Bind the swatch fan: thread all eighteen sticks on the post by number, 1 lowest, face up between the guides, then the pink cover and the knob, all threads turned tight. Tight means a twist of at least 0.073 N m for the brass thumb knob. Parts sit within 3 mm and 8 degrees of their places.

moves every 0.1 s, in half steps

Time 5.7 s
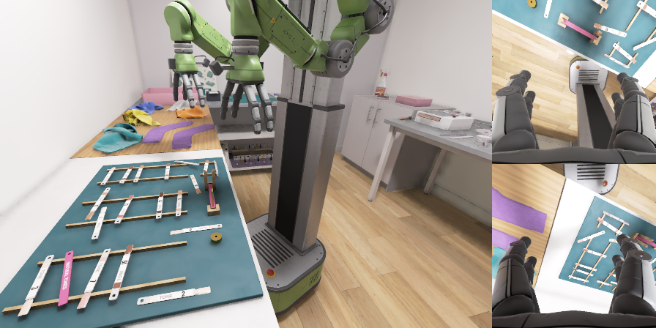C526 R447539450500600500559500419126t518426647i518574647m482574647r482426647e497505502 L497540386500600500441500581126t518574647i518426647m482426647r482574647e559504424

R502500500 Lt500499500i500501500m500501500r500499500
R506504497500496500500 L492500497500494500500t500494500i500506500m500506500r500494500
R515508492500490500500 L479502490500486500500t500488500i500512500m500512500r500488500
R530520479500484500500 L456508479500474500500t500488500i500512500m500512500r500488500
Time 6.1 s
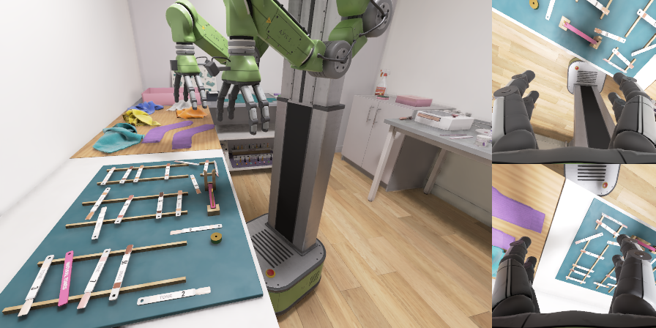C526 R449541448500600500563500422126t518426647i518574647m482574647r482426647e497505502 L494540385500600500435500576115t518565647i518435647m482435647r482565647e556504422

R548534469500480500500 L431512467500460500500t500491500i500511500m500511500r500489500
R554544463500478500500 L414514459500450502500t500494500i500511500m500511500r500489500
R554550461500476500500e501530506 L408514454500446502500t500495500i500511500m500511500r500489500e414512453
R544544468498478500500e502510504 L406516454498446502500t500495500i500511500m500511500r500489500e416502453
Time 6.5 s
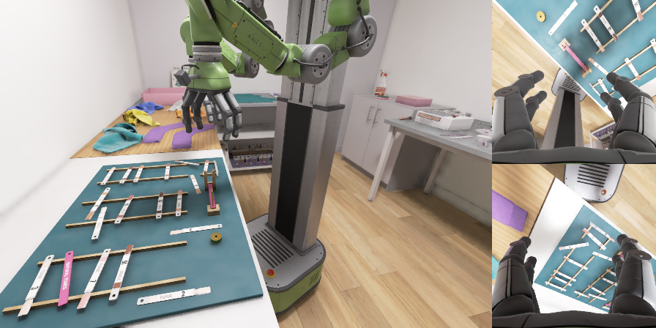C526 R461551440499600501575501434126t518426647i518574647m482574647r482426647e498512503 L476544375501600501412501547093t518557647i518448647m482448647r482552647e540507413

R532530481498484498500e503498506 L406514454498446502500t500494500i500511500m500511500r500489500e418498455
R519514492498490498500 L408512454498444502500t500493500i500511500m500511500r500489500
L408514456498444504500t500492500i500511500m500511500r500489500e420490457
L408514456498446504500t500491500i500512500m500512500r500488500
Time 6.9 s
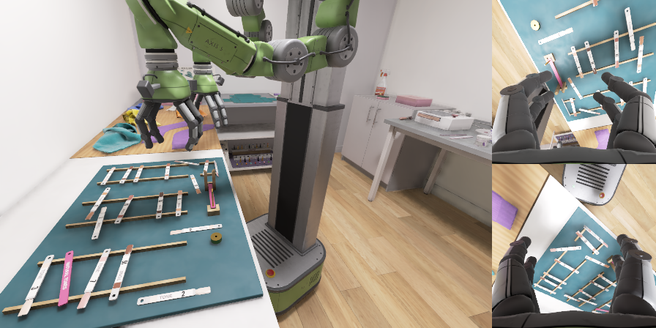C526 R464554438500600500579500439126t518426647i518574647m482574647r482426647e498512504 L455548365502600501400502508072t518548647i518460647m482460647r482540647e521505402

L410514456498446504500t500491500i500512500m500512500r500488500
L427512464498456504500t500491500i500512500m500512500r500488500
L450506477498470504500t500490500i500512500m500512500r500488500
L475502489498484504500t500488500i500513500m500513500r500487500
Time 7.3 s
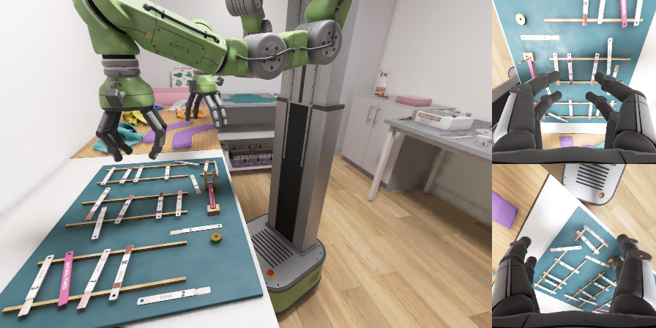C526 R463554438500600500579500439126t518426647i518574647m482574647r482426647e498512504 L441550358501600500402501479047t518537647i518474647m482474647r482526647e507503395

L494500497500494504500t500488500i500506500m500506500r500494500
L502498500500498502500t500487500i500506500m500506500r500494500
Lt500487500i500504500m500504500r500496500
Lt500495498i500510497m500510497r500490497
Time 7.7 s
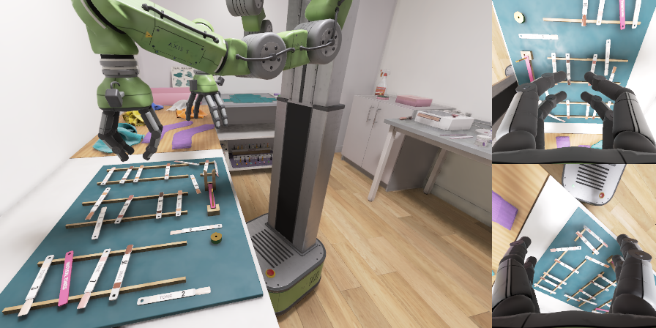C526 R464554439500600500579500439126t518426647i518574647m482574647r482426647e498512504 L441550358500600500402500478023t518521647i518481647m482481647r482519647e506503394

Lt500499500i500502500m500502500r500498500
R502506500 L502504502t500497499i500503499m500503499r500497499
R502518500e497540494 L502518502t500487497i500514495m500514495r500486495e500518500
R502530500e497554492 L502532502t500498500i500498500m500498500r500502500e500534500
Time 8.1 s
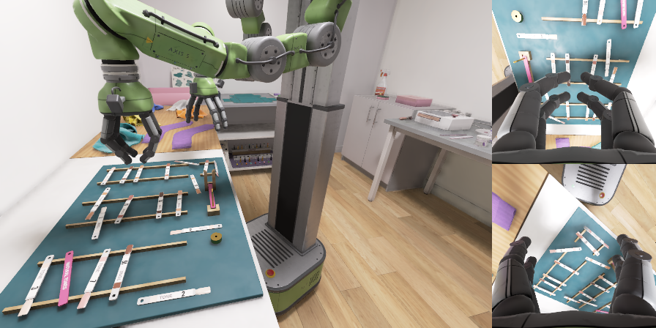C526 R464557438500600500579500439126t518426647i518574647m482574647r482426647e498515504 L441553358500600500402500478007t518514645i518491644m482491644r482510644e506505394

R502534500e498544496 L502534500t500501501e498538500
R502528502e500526498 L502524500t500505502r500509503e498526500
Re500512498 L502512502e500512500
L502502502i500498501m500498501
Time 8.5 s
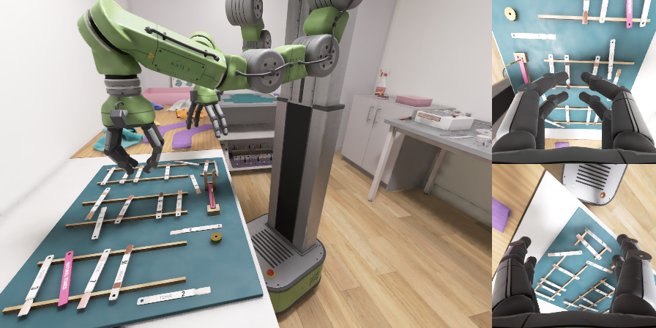C526 R464561438500600500579500439126t518426647i518574647m482574647r482426647e498522504 L441558358500600500402500478018t518518647i518483646m482483646r482517646e507511394

hold
R502500500
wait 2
L502498500
B500500499
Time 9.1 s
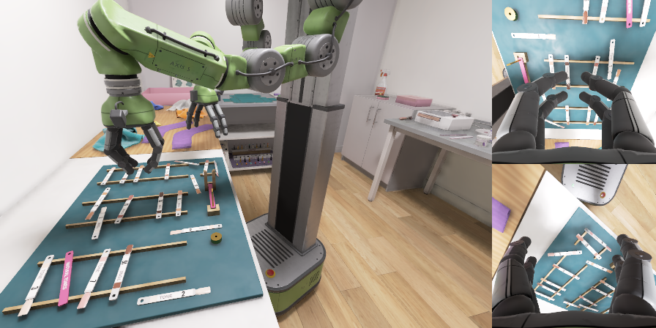C526 R464562438500600500579500439126t518426647i518574647m482574647r482426647e498522504 L441558358500600500402500478019t518518647i518482647m482482647r482517646e506511394

L504498498 B500501498
B499501498
L504500496500498500500 B499501497
L506498497 B499501496
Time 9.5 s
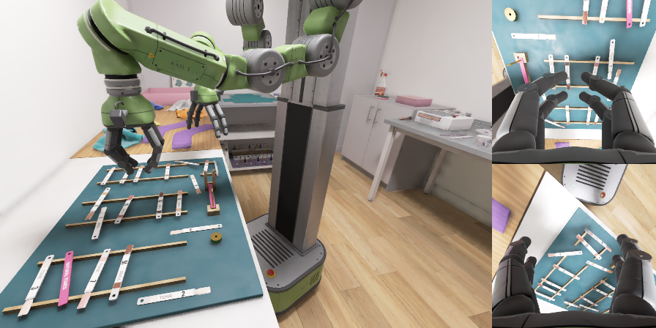C526 R464562439500600500579500438126t518426647i518574647m482574647r482426647e498522504 L441558358500600500402500478019t518518647i518482647m482482647r482517646e507511394

L506498497500498500500 B499501496
L504500496 B499502495
L505498494500498500500 B498502494
L507498493500496500500 B498502494
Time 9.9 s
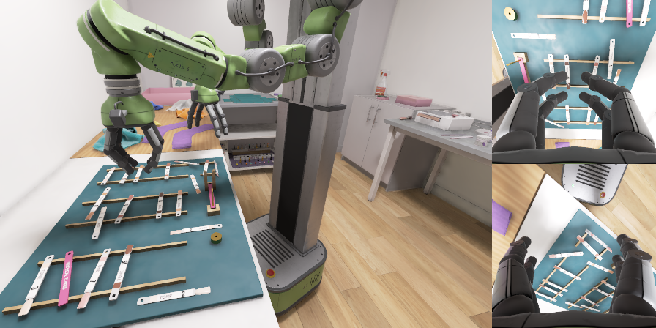C526 R464562440500600500578500437126t518426647i518574647m482574647r482426647e500522504 L440558358500600500402501478019t518518647i518482647m482482647r482517646e506511394

L509498493 B498502494
L509498493500498502500 B498503493
L509498491500496502500 B498503492
L509500491500496500500 B498503491
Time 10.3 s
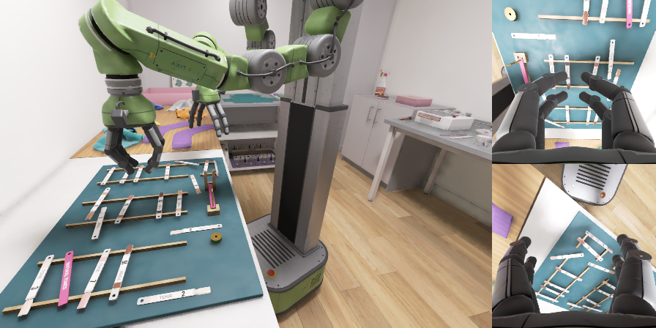C526 R465562441500600500576500435126t518426647i518574647m482574647r482426647e502522505 L441558358500600500403500478019t518518647i518482647m482482647r482517646e507511394

L509500491 B498503490
L509498489498496500500 B498503490
L511498487498494500500 B497504490
L511498487500496500500 B497504489
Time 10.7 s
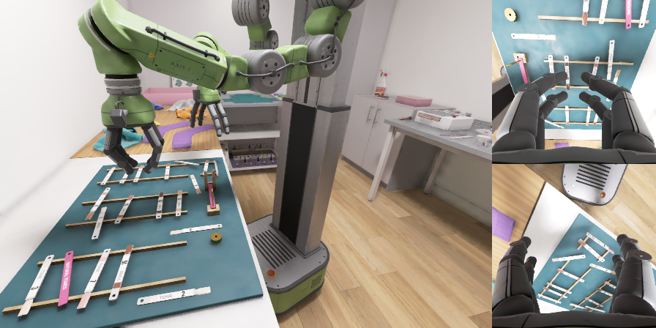C526 R465562443500600500574500433126t518426647i518574647m482574647r482426647e504522505 L441558357500600500403500478019t518518647i518482647m482482647r482517646e507511393

L513498487500496500500 B497504488
L513498487500494500500 B497504487
L511500487500494500500 B497504487
L512500485500494500500 B497505487
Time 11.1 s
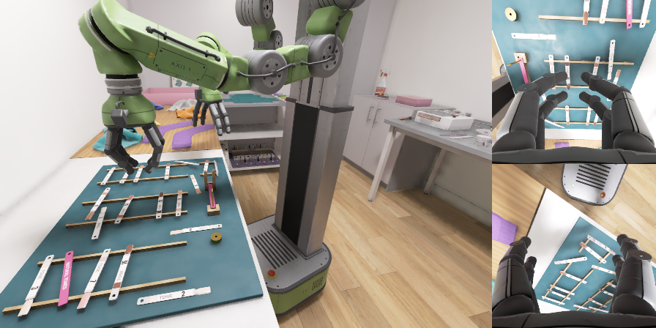C526 R467562445500600500572500430126t518426647i518574647m482574647r482426647e508522506 L441558358500600500403500478019t518518647i518482647m482482647r482517646e507511393

L512498485500494500500 B496505486
L514498483500494500500 B496505485
L516498482500494500500 B496505485
L516498484500494500500 B496505485
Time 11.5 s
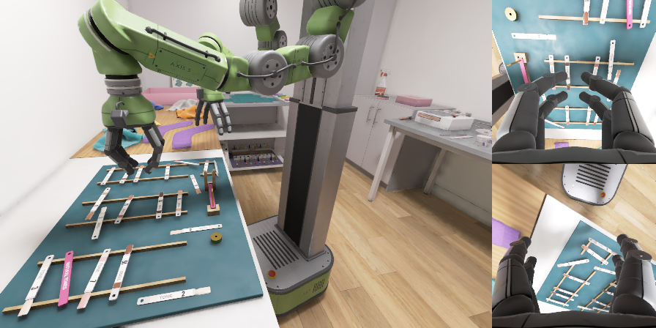C526 R468562447500600500569500427126t518426647i518574647m482574647r482426647e512522507 L441558357500600500403500477019t518518647i518482647m482482647r482517646e508512392

L514498483500494500500 B496505484
L514498481498494500500 B496506483
L516498480498494500500 B496506483
L516500480500492500500 B495506482
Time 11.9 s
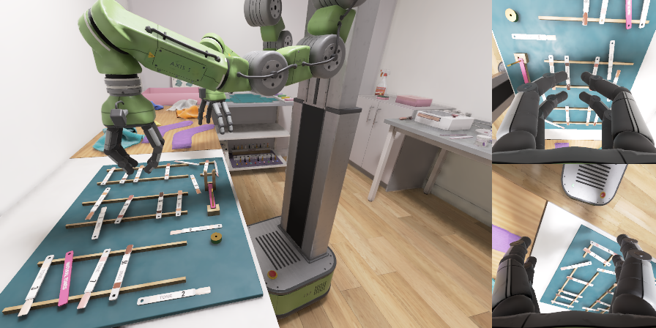C526 R470562450500600500565500424126t518426647i518574647m482574647r482426647e516522507 L441558357500600500402500478019t518518647i518482647m482482647r482517646e508512391

L516500480500492500500 B495506482
L518498480500492500500 B495507481
L518498480500492500500 B495507481
L516498480500492500500 B495507481
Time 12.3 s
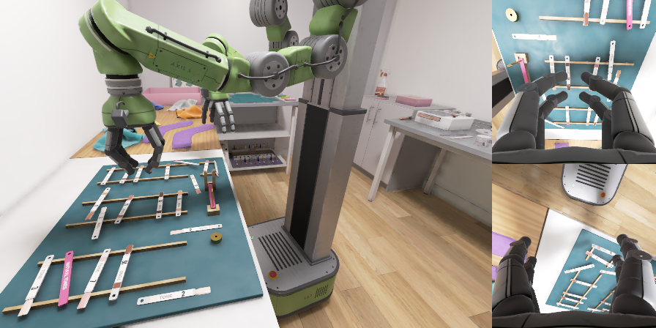C526 R472562453500600500560500420126t518426647i518574647m482574647r482426647e522522507 L441558357500600500403500477019t518518647i518482647m482482647r482517646e509512390

L518498478500492500500 B495506480
L518498478500492500500 B495507480
L518500478500492500500 B495507479
L519498476500492500500 B495507479
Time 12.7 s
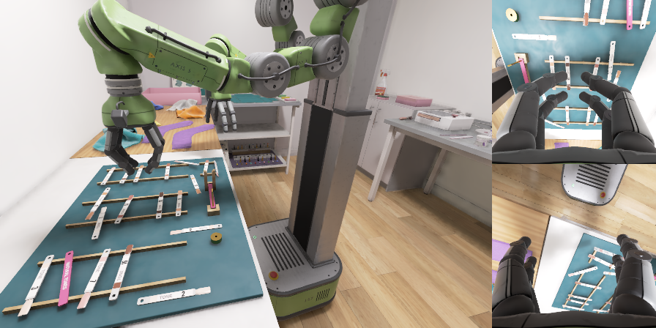C526 R475562456500600500555500417126t518426647i518574647m482574647r482426647e528522507 L441558357500600500403500477019t518518647i518482647m482482647r482517646e509513389

L519498476500492500500 B495507479
L519498476500492500500 B494508478
L521498476500492500500 B494508477
L523498474498490500500 B494508478
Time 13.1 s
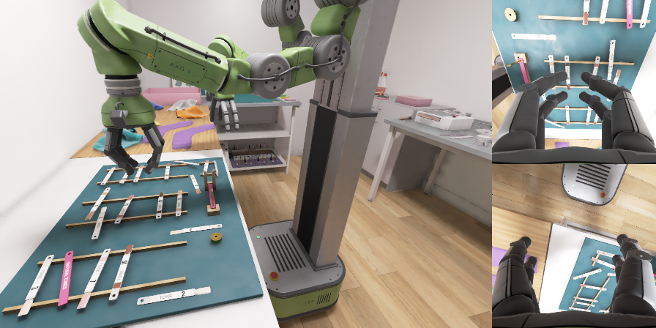C526 R478562460500600500550500413126t518426647i518574647m482574647r482426647e534522507 L441558357500600501402500478019t518518647i518482647m482482647r482517646e509513388

L521498474498490500500 B495507478
L521500476500492500500 B494508477
L519500476500492500500 B494508476
L521498474500490500500 B494508476
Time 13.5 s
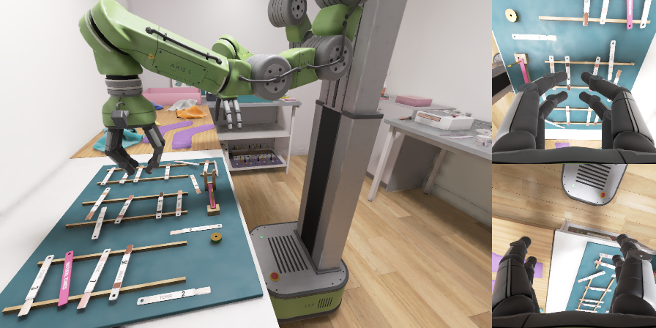C526 R481562463500600500543500410126t518426647i518574647m482574647r482426647e540522506 L441558357500600500402500478019t518518647i518482647m482482647r482517646e510514387

L523496472500490500500 B494508477
L521498474500490500500 B494508476
L521500472500490500500 B494508476
L521498472500490500500 B494509476
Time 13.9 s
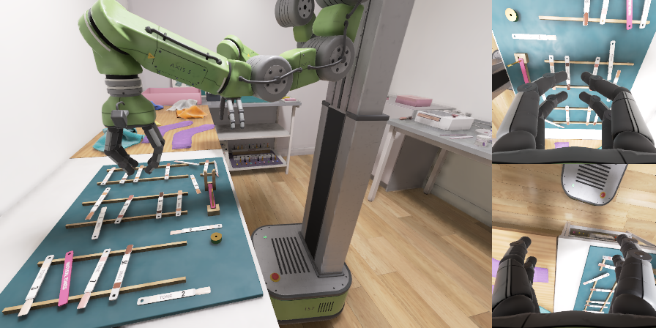C526 R485561466500600500537500407126t518426647i518574647m482574647r482426647e547522505 L441558357500600500403500477019t518518647i518482647m482482647r482517646e510514386

L523498472498490500500 B494509475
L523500472498490500500 B494508475
L523500472500490500500 B494508475
L523496474500490500500 B493509475
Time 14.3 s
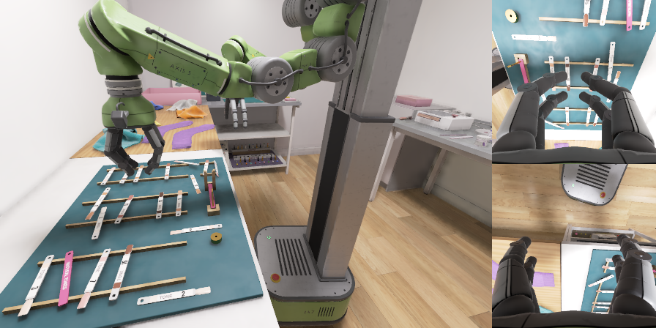C526 R488562469500600500530500404126t518426647i518574647m482574647r482426647e554522503 L441558357500600500403500477019t518518647i518482647m482482647r482517646e510515385

L523498472500490500500 B493509475
L523500472500490500500 B494508475
L523498470500490500500 B494508475
L521498472500490498500 B494509475
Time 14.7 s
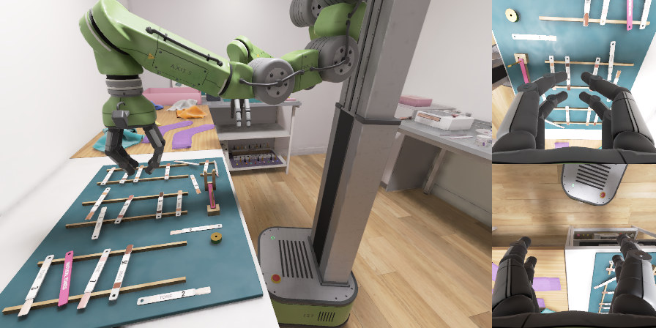C526 R493561471500600500522500402126t518426647i518574647m482574647r482426647e560522500 L441558357500600500403500477019t518518647i518482647m482482647r482517646e511515384

L521498472500490500500 B493509475
L523498472500490500500 B493509474
L525498470498490500500 B494509474
L523498472498490500500 B494509474
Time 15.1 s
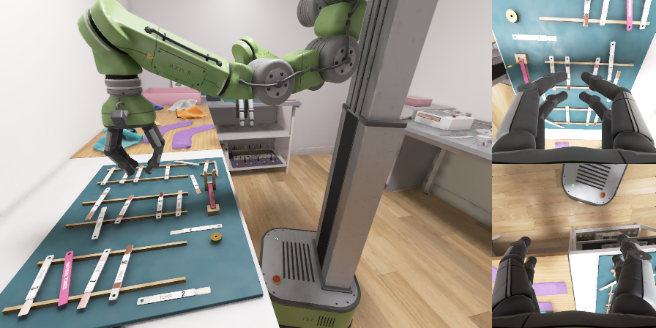C526 R497561473500600500514500401126t518426647i518574647m482574647r482426647e567522497 L441558357500600500403500477019t518518647i518482647m482482647r482517646e511516383

L521500472500490500500 B494508475
L521498472500490500500 B493508475
L523498472500490500500 B493509475
L525498472500490500500 B494509475
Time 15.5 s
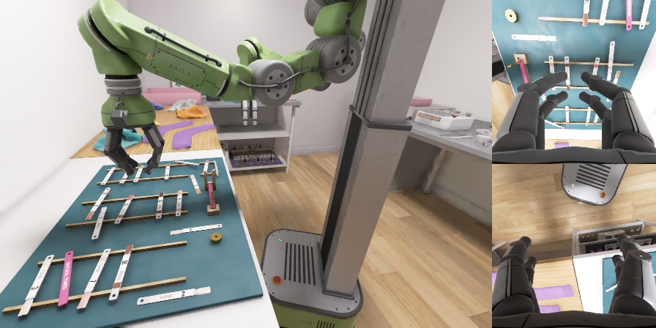C526 R502562475500600500507500400126t518426647i518574647m482574647r482426647e573522493 L441558357500600500403500477019t518518647i518482647m482482647r482517646e511516382

L525498470500490500500 B494509475
L521498470500490500500 B494509475
L521498472500490500500 B494509475
L523498472498490500500 B494508475
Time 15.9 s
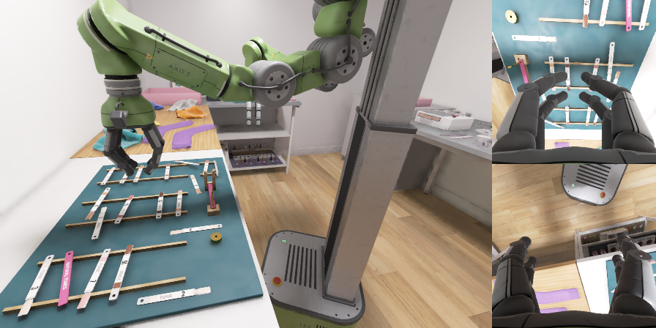C526 R507562477500600500499500400126t518426647i518574647m482574647r482426647e579522489 L441558356500600501403500477019t518518647i518482647m482482647r482517646e511517381

L523498474498490500500 B493508475
L523498474500490500500 B494508476
L523498474500490500500 B494508476
L521498472500490500500 B494508476
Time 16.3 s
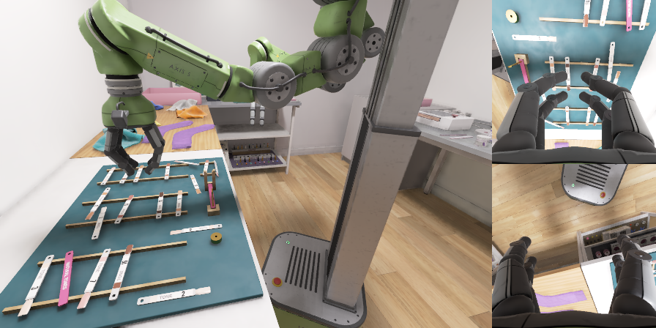C526 R512561478500600500492500400126t518426647i518574647m482574647r482426647e585522485 L441558356500600500403500477019t518518647i518482647m482482647r482517646e511517380

L521500472500490498500 B494508476
L521500472500490498500 B494508477
L521498476500492500500 B494508477
L523496476498492502500 B494508477
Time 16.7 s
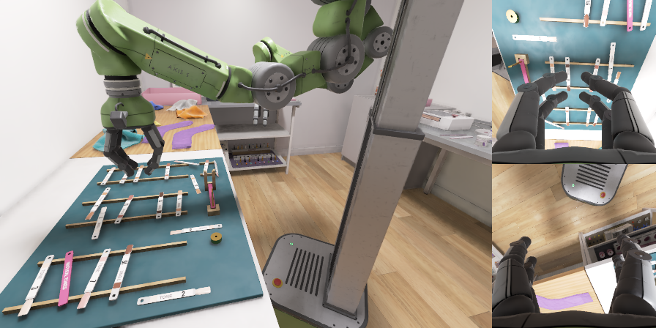C526 R516562479500600500484500401126t518426647i518574647m482574647r482426647e590522481 L441558356500600501403500477019t518518647i518482647m482482647r482517646e511518380

L523498474498490500500 B494508477
L521498474500490500500 B494508478
L519498476500492500500 B495508478
L519500476500492500500 B495507479
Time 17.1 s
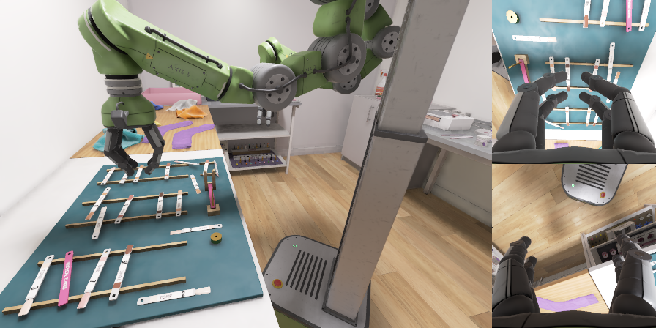C526 R521562479500600500478500403126t518426647i518574647m482574647r482426647e594522476 L441558356500600500403500477019t518518647i518482647m482482647r482517646e511518379

L519498476500492500500 B495507479
L521498476500492500500 B495507479
L520498478500492500500 B495507479
L520498478500492500500 B494507480
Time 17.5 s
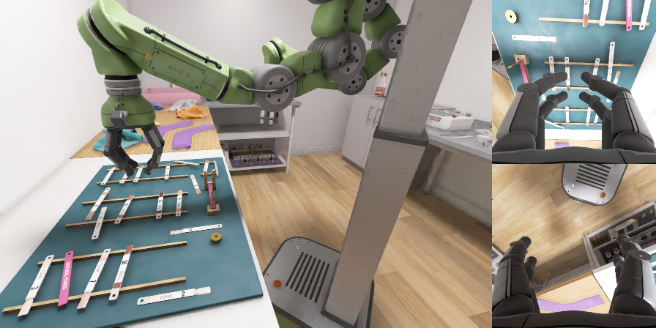C526 R525562479500600500471500404126t518426647i518574647m482574647r482426647e598522471 L441558356500600500403500477019t518518647i518482647m482482647r482517646e511518379

L518498478498492500500 B495507480
L519498476498492500500 B495507481
L516498478500492500500 B495506481
L516498480500492500500 B495506482
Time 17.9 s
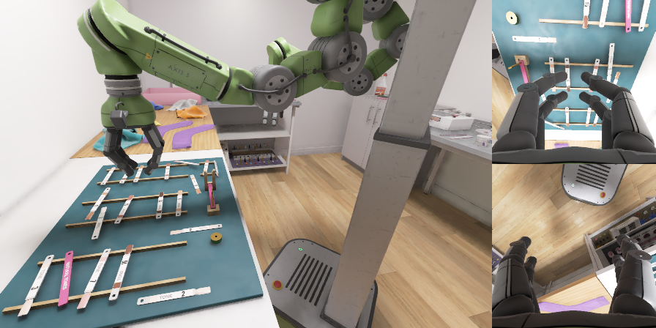C526 R529562479500600500466500406126t518426647i518574647m482574647r482426647e601522467 L441558356500600500403500477019t518518647i518482647m482482647r482517646e511519378

L518498480500492500500 B496506482
L518498482500494500500 B496506482
L516500482500494500500 B496506483
L516498482500494500500 B495506484
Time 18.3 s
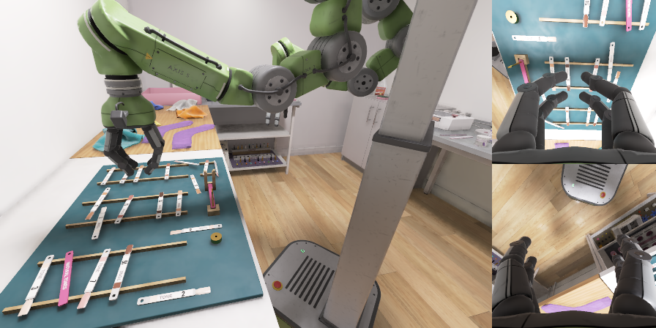C526 R532562479500600500461500408126t518426647i518574647m482574647r482426647e604522463 L441558356500600500403500477019t518518647i518482647m482482647r482517646e511519378

L516498482500494500500 B496506484
L516498482500494500500 B496505484
L514498483500494500500 B496505485
L514498483500494500500 B496505486
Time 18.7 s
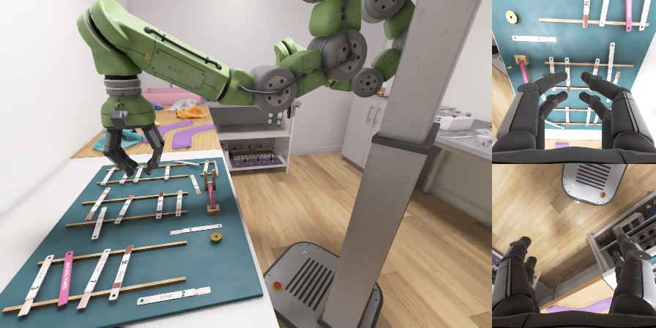C526 R535562478500600500456500410126t518426647i518574647m482574647r482426647e606522459 L441558356500600500403500477019t518518647i518482647m482482647r482517646e511519378

L514498483500494500500 B497505486
L512500485500494500500 B497504487
L511500487498494500500 B497504487
L513498487 B497504488
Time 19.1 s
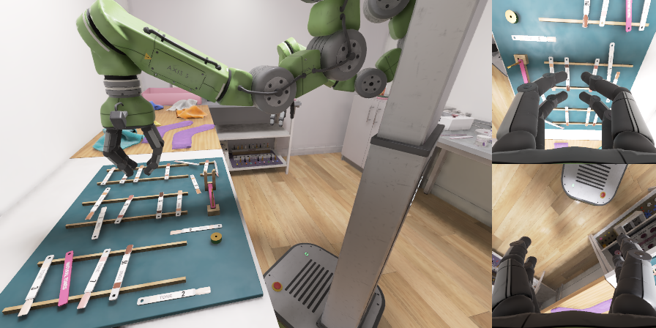C526 R538562478500600500453500412126t518426647i518574647m482574647r482426647e608522455 L441558356500600500403500477019t518518647i518482647m482482647r482517646e511519378

L513496487500496500500 B497504489
L511498487500496500500 B497504489
L509498487500496500500 B497504489
L509498489500496500500 B497503490
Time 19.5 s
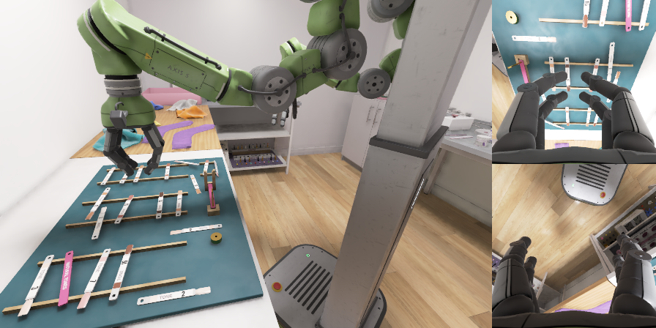C526 R540562477500600500450500414126t518426647i518574647m482574647r482426647e609522452 L441558356500600500403500478019t518518647i518482647m482482647r482517646e511519378

L509500489500496500500 B498503491
L511500489500496500500 B498503492
L509498491500496500500 B498503492
L507498493 B498502493
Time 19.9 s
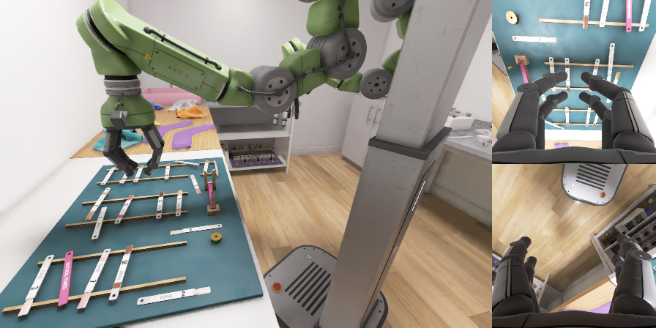C526 R542562477500600500448500415126t518426647i518574647m482574647r482426647e610522450 L441558356500600500403500477019t518518647i518482647m482482647r482517646e511519378

L507498493500498500500 B498502493
L509498493500498500500 B498502494
L507498495500498500500 B499502495
L505498494500498500500 B499502496
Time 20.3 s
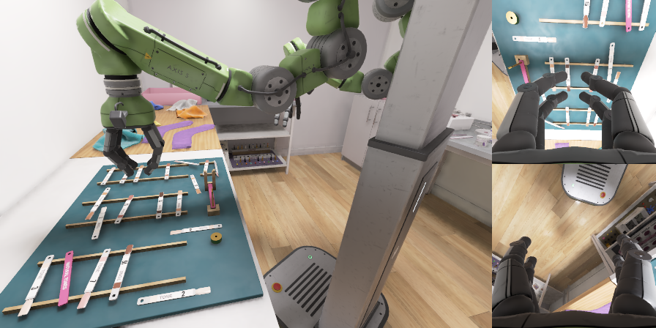C526 R543561476500600500446500416126t518426647i518574647m482574647r482426647e611522449 L441558356500600500403500478019t518518647i518482647m482482647r482517646e511519378

L504498496500498500500 B499501496
L506500497500498500500 B499501496
hold
L504498498 B499501498
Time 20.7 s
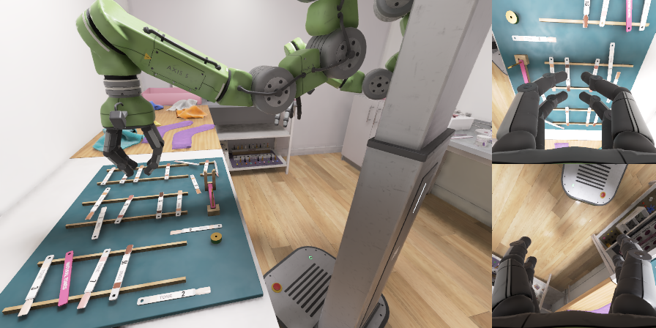C526 R543562476500600500445500416126t518426647i518574647m482574647r482426647e611522448 L441558356500600500403500477019t518518647i518482647m482482647r482517646e511519378

hold
hold
hold
hold
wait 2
